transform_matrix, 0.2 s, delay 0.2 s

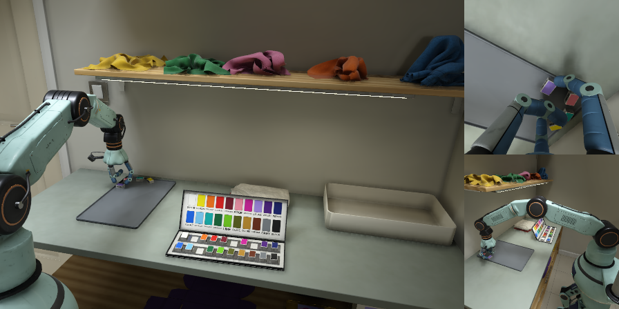R 647 129 855, -1 0 -100, 100 -2 -1, 45, tips 0 28 102, 27 16 147, -28 16 146. Base. Camera -494 -592 1476, 91 20 -36, 22 -98 2
matrix: 0.019 1.000 -0.006 0.647 1.000 -0.019 -0.003 0.129 -0.003 -0.006 -1.000 0.855; gripper: 0.045; thumb: 0.000 0.028 0.102; index: 0.027 0.016 0.147; middle: -0.028 0.016 0.146
base: 0.000 0.000 0.000

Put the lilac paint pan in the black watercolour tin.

matrix: 0.019 1.000 -0.005 0.647 1.000 -0.019 -0.002 0.114 -0.002 -0.005 -1.000 0.849; gripper: 0.046; index: 0.027 0.015 0.147; middle: -0.027 0.016 0.147
